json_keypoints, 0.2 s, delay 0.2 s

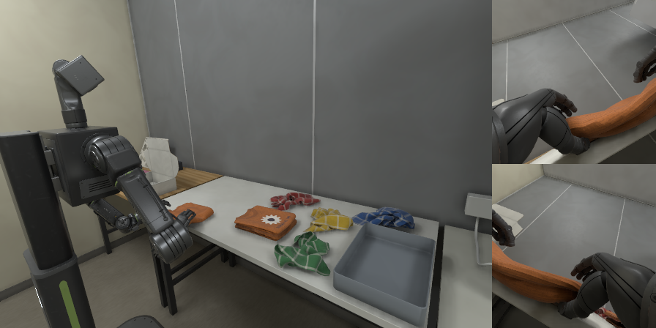R 374 -81 31, 81 42 -40, 44 1 90, 49, tips 13 11 104, 18 71 105, 3 74 106, -10 75 102, -23 76 91. L 374 89 31, 81 -42 -40, -44 0 -90, 47, tips 13 -11 104, 17 -71 105, 3 -71 105, -11 -68 102, -23 -72 92. Base. Camera -194 -959 547, 73 63 -25, 64 -76 -6
{"right": {"points": [276.3, -132.1, 79.0, 358.5, -81.4, -0.1, 388.9, -81.1, 61.7], "thumb": [12.9, 10.9, 104.4], "index": [17.7, 71.0, 105.4], "middle": [3.3, 73.8, 105.6], "ring": [-10.4, 75.1, 102.4], "little": [-23.0, 75.7, 91.5]}, "left": {"points": [276.0, 140.1, 78.7, 359.0, 89.2, 0.8, 388.5, 89.4, 61.1], "thumb": [12.9, -11.1, 104.4], "index": [17.5, -70.5, 105.4], "middle": [3.3, -71.3, 105.1], "ring": [-10.8, -68.4, 101.8], "little": [-23.5, -71.6, 92.1]}, "base": [0.0, 0.0, 0.000]}

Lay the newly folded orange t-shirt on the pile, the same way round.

{"right": {"points": [273.3, -132.0, 75.6, 358.1, -81.3, 1.8, 383.2, -81.0, 52.9], "thumb": [12.9, 16.0, 104.4], "index": [17.7, 63.4, 105.4], "middle": [3.4, 65.8, 105.6], "ring": [-10.4, 67.5, 102.4], "little": [-22.7, 68.4, 92.1]}, "left": {"points": [272.9, 140.4, 75.3, 358.4, 89.6, 2.8, 382.8, 89.7, 52.5], "thumb": [13.0, -16.4, 104.4], "index": [17.5, -63.0, 105.4], "middle": [3.3, -63.3, 105.2], "ring": [-10.8, -60.5, 101.8], "little": [-23.5, -66.4, 92.1]}, "base": [-0.1, 0.0, 0.000]}
